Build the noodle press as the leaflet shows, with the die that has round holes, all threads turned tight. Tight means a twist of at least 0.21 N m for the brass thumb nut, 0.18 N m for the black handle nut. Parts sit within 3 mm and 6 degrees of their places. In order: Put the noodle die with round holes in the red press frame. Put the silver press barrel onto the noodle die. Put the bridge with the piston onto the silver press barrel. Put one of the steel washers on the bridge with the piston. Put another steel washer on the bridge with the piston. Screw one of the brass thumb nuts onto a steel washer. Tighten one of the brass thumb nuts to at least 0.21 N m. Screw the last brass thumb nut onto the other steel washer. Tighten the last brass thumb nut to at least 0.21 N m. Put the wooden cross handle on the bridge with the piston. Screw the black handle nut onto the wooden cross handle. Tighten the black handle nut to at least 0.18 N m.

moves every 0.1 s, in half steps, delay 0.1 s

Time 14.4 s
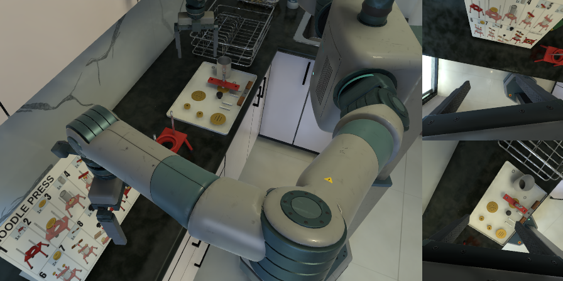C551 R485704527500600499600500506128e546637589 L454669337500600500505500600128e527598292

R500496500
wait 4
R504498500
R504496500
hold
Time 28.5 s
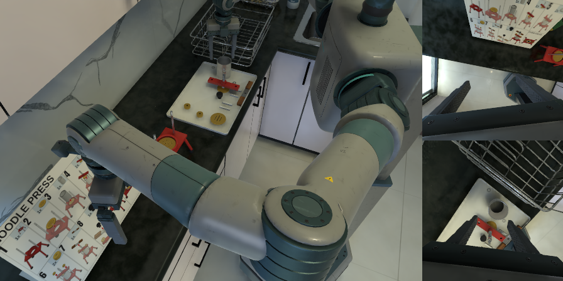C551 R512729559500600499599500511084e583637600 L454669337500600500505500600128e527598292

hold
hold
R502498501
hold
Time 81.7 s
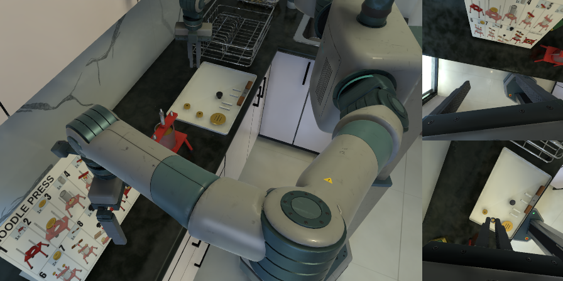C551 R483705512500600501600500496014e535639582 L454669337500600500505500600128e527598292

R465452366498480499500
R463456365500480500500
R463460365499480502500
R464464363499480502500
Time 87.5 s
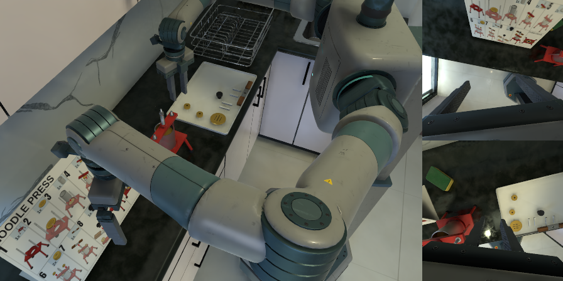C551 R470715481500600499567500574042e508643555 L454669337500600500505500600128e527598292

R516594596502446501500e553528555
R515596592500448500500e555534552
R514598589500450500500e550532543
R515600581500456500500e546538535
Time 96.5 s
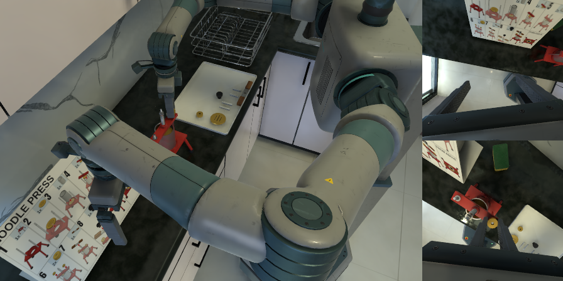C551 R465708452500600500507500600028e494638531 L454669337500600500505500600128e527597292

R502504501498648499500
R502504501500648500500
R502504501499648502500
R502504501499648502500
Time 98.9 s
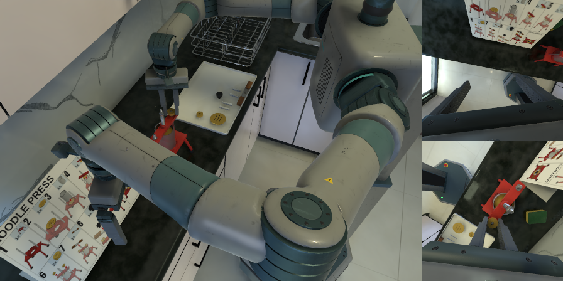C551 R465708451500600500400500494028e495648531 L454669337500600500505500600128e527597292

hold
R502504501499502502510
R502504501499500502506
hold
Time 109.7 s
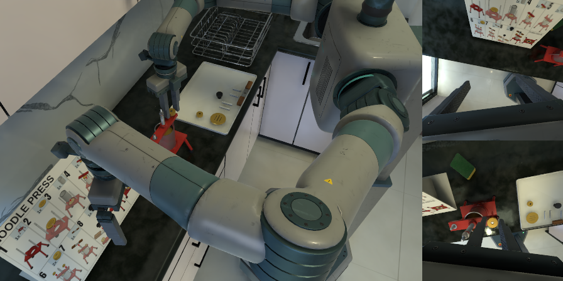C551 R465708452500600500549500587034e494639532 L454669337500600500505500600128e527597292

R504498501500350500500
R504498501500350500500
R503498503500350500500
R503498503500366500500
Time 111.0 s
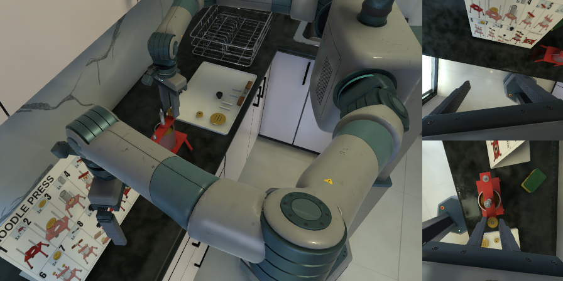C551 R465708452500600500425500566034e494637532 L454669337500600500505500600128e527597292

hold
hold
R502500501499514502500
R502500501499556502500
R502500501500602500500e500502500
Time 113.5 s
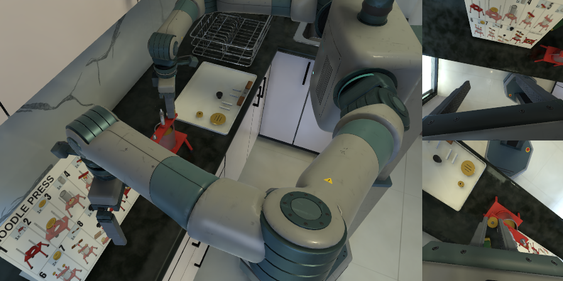C551 R465708452500600500496500400027e495644532 L454669337500600500505500600128e527597292

R504500501500650500500
R504500501500650500500
R504500501500648500500e500512496
R504500501500634500500
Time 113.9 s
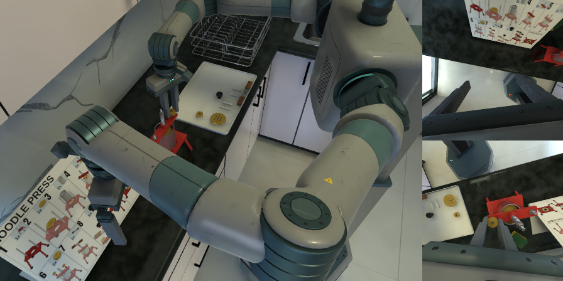C551 R465708452500600500422500437027e495647531 L454669337500600500505500600128e527597292

R504500501498592499500
R504500501498548499500
hold
R502500501500504500500
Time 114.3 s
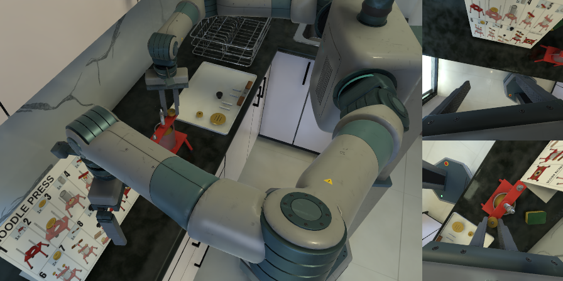C551 R465708452500600500400500493027e495648531 L454669337500600500505500600128e527597292

hold
R504500501500500500510
R504500501500500500507
R502500501500498500500
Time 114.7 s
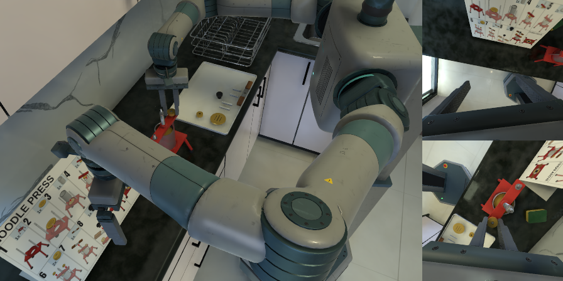C551 R465708452500600500400500494036e495648531 L454669337500600500505500600128e527597292

R501498503500466500500
R501496503500420500500
R503496503500380500500
R501496503499360502500
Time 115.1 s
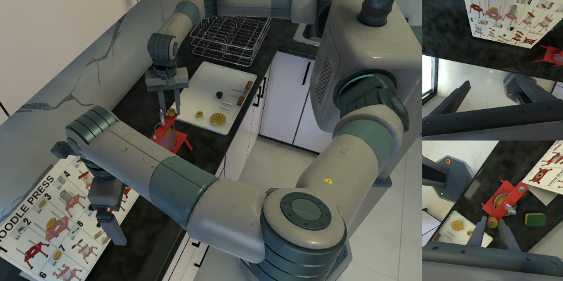C551 R465708452500600500402500479034e495648531 L454669337500600500505500600128e527597292

R501498503499354502500
R504498501500352500500
R504500501500352500500
R504498501500350500500
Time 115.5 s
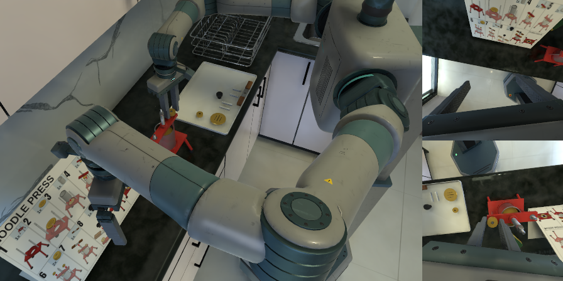C551 R465708452500600500448500415034e495646531 L454669337500600500505500600128e527597292

R502498501500350500500
R503498503500350500500
R503498503500352500500
R503498503500352500500
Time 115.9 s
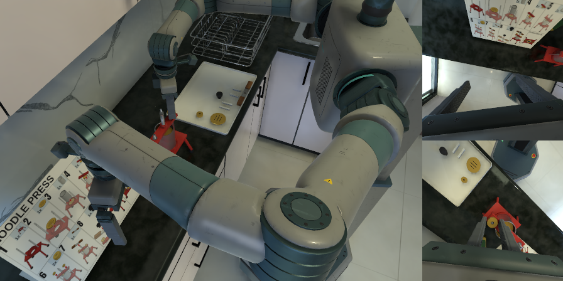C551 R465708452500600500539500408034e495643531 L454669337500600500505500600128e527597292

R501498503500352500500
R502498501500352500500
R502498501500352500500e498484499
R502498501500352500500
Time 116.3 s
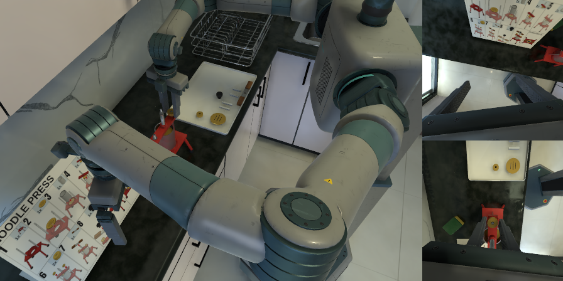C551 R465708452500600500595500468034e495642531 L454669337500600500505500600128e527597292

R503498503500350500500
R503498503500350500500
R503498503500350500500
R502498501500352500500
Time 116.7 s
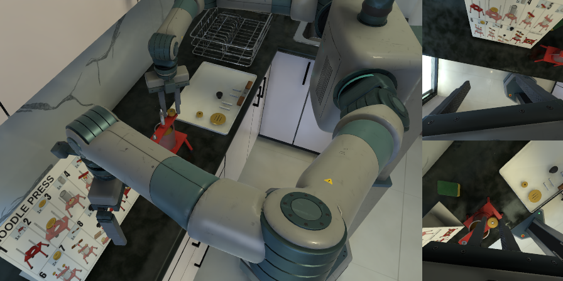C551 R465708452500600500587500550034e495639532 L454669337500600500505500600128e527597292

R502498501500352500500
R502498501500352500500
R503498503500352500500
R503498503500352500500
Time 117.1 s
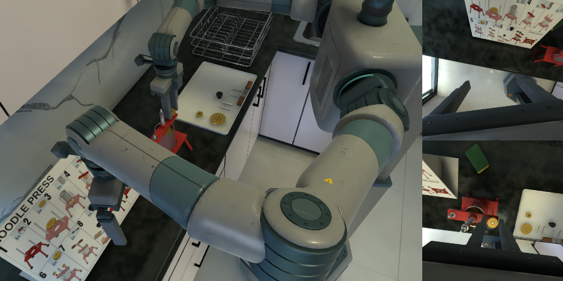C551 R465708452500600500530500595034e495639532 L454669337500600500505500600128e527597292

R503498503500352500500
R504498501500352500500
R502498501502384501500
R502498501502430501500
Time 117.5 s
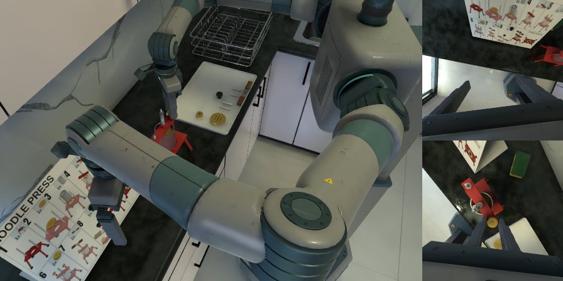C551 R465708452500600500449500586034e495638532 L454669337500600500505500600128e527597292

hold
R503498503500492500500
hold
hold
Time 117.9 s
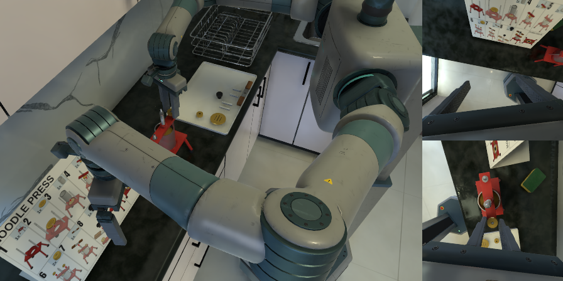C551 R465708452500600500425500566034e494637532 L454669337500600500505500600128e527597292

hold
R502500501500500500465
hold
hold
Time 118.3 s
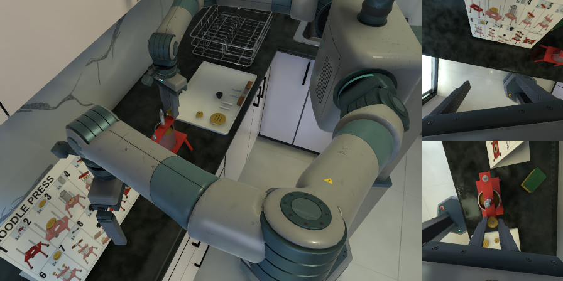C551 R465708452500600500425500566027e494637532 L454669337500600500505500600128e527597292

hold
R502500501500514500500
R502500501499556502500
R502500501499602502500e500500500
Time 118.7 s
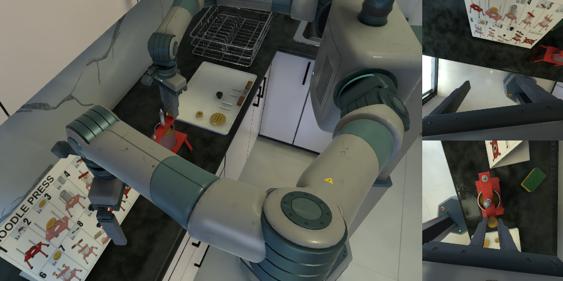C551 R465708452500600500428500569027e494637532 L454669337500600500505500600128e527597292

R502500501499634502500
R502500501500646500500
R502500501500648500500
R502500501500648500500
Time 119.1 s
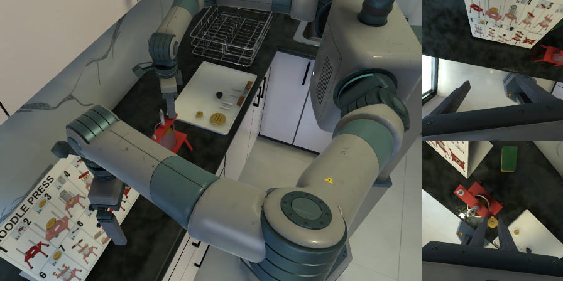C551 R465708452500600500491500600027e494637532 L454669337500600500505500600128e527597292

R501500503500648500500
R501500503500650500500
R501500503500650500500
R501500503500650500500
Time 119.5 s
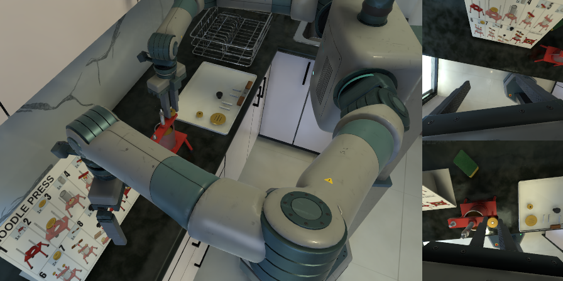C551 R465708452500600500569500573027e494639532 L454669337500600500505500600128e527597292

R501500503500648500500
R503500503500648500500
R503500503500648500500e499504497
R503500503500650500500
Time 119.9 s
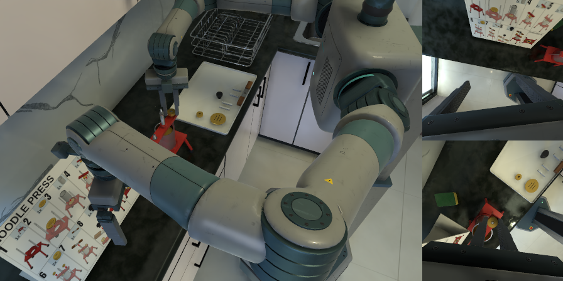C551 R465708452500600500599500486027e495641532 L454669337500600500505500600128e527597292

R503500503500650500500
R503500503500650500500
R504500501500648500500
R504500501500648500500
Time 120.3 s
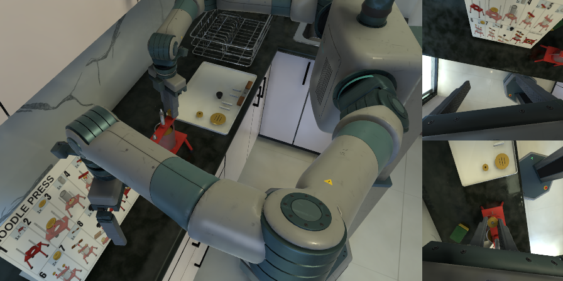C551 R465708452500600500555500417027e495642532 L454669337500600500505500600128e527598292

R504500501500648500500
R504500501500650500500
R504500501500650500500
R504500501500650500500
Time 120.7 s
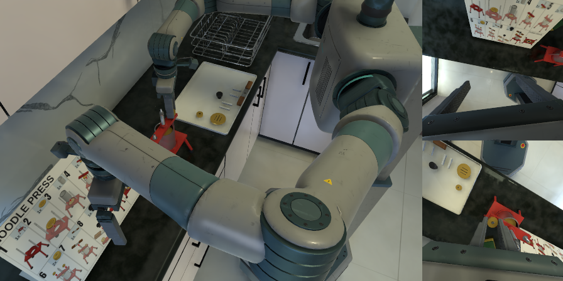C551 R465708452500600500474500403027e495645531 L454669337500600500505500600128e527598292

R504500501500648500500
R504500501500648500500
R504500501500648500500
R504500501500636500500
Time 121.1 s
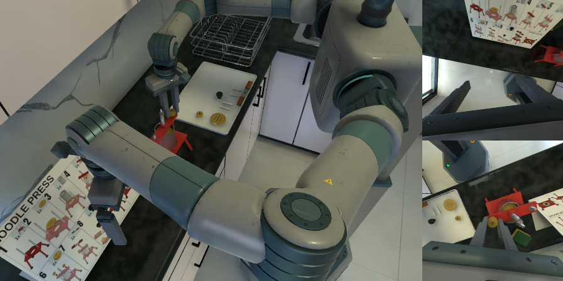C551 R465708452500600500416500446027e495647531 L454669337500600500505500600128e527598292

R504500501500594500500
hold
hold
hold
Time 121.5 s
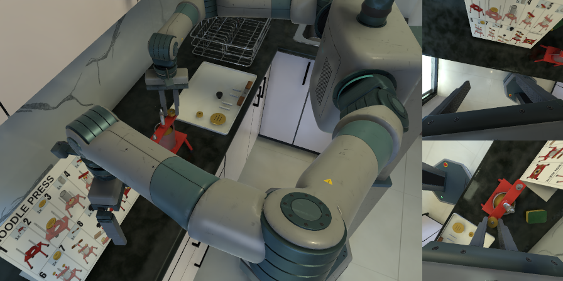C551 R465708452500600500400500494027e495649531 L454669337500600500505500600128e527598292

hold
R502500501500500500510
R502500501500500500507
R501498503500498500500
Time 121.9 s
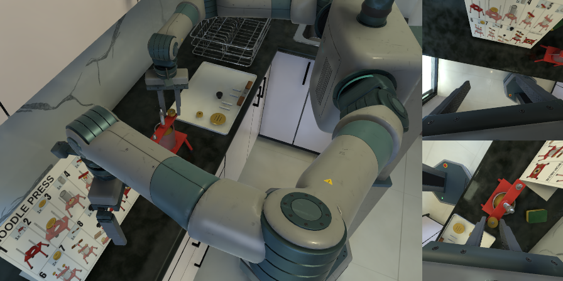C551 R465709452500600500400500495037e495649531 L454669337500600500505500600128e527598292

R503498503498468499500
R503498503498426499500
R503498503500388500500
R502498501499370502500e498482499
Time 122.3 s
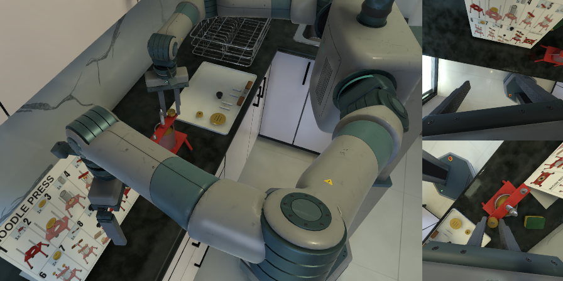C551 R465709452501600500404501472034e495649531 L454669337500600500505500600128e527598292

R502496501499364502500
R502496501499362502500
R503498503500362500500
R503498503500362500500
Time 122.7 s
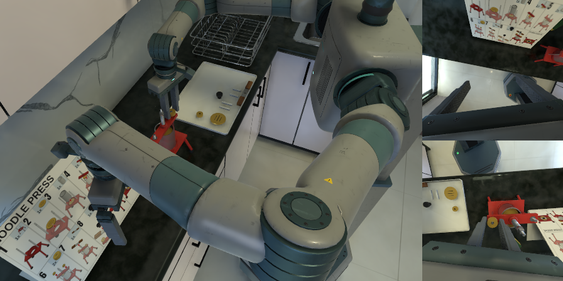C551 R465709452500600500459500409034e495645531 L454669337500600500505500600128e527597292

R501498503500362500500
R504498501500362500500
R504498501500362500500
R504498501500362500500
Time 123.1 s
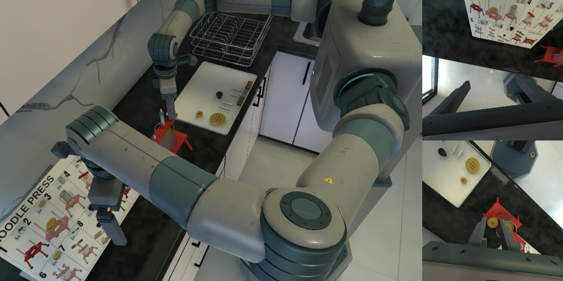C551 R465709452500600500526500404034e495644531 L454669337500600500505500600128e527597292

R502498501500362500500
R501498503500362500500
R501498503500362500500
R501498503500364500500
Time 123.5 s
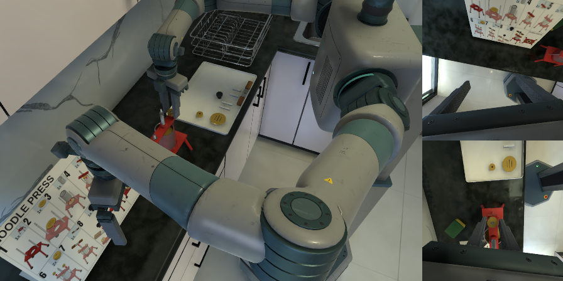C551 R465709452500600501587500450034e495642531 L454669337500600500505500600128e527597292

R503498503500394500500
R504498501498436499500
hold
hold
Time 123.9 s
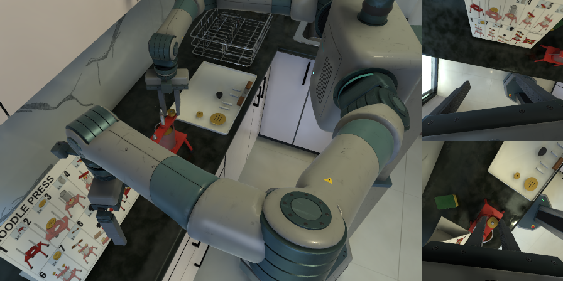C551 R465709452500600500600500504034e495641532 L454669337500600500505500600128e527597292

hold
hold
R501498503500500500466
hold
hold
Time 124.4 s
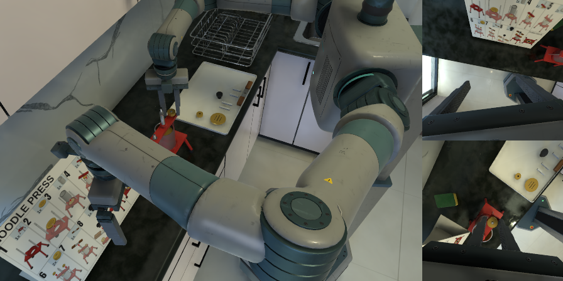C551 R465709452500600500600500506028e495641532 L454669337500600500505500600128e527597292

hold
R503498503500514500500
R503498503500558500500
R503498503500604500500
R503498503500636500500e498504495
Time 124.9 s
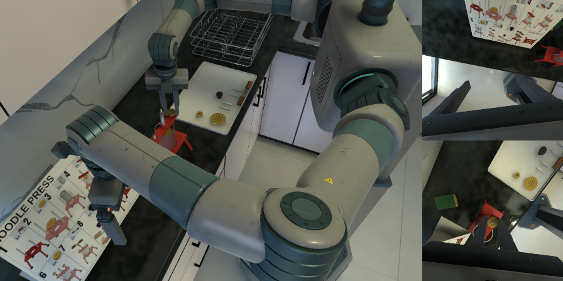C551 R465709452500600500599500490027e495642532 L454669337500600500505500600128e527597292

R504498501500648500500
R504498501500650500500
R504498501500652500500
R504498501500652500500
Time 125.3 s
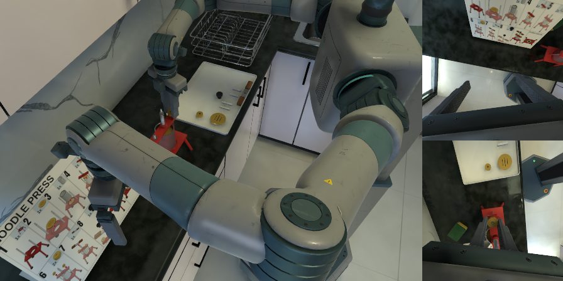C551 R465709452500600500568500427027e495642532 L454669337500600500505500600128e527598292

R504498501500652500500
R504498501500652500500
R504498501500652500500
R504498501500652500500
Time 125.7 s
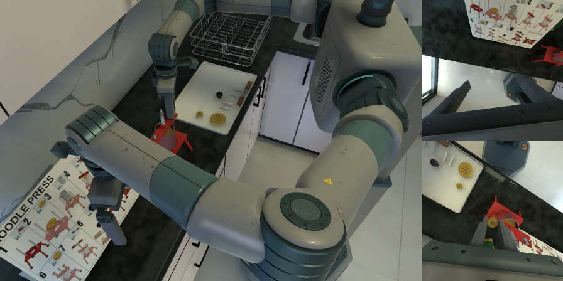C551 R465709452500600500478500402027e495645531 L454669337500600500505500600128e527598292

R504498501500654500500
R504498501500654500500
R504498501498638499500e501514496
R502498501498594499500
